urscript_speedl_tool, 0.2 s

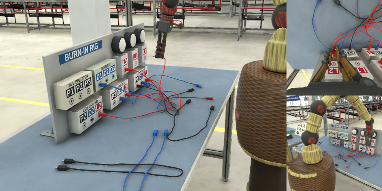R 78 373 1635, -19 98 7, -37 -1 -93, 14. Camera 558, -1 35 94, 100 4 0

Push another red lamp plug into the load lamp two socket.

speedl(in_tool([-0.066, -0.021, 0.053, 0.02, -0.04, 0.04]), a=5)
rq_move(255)
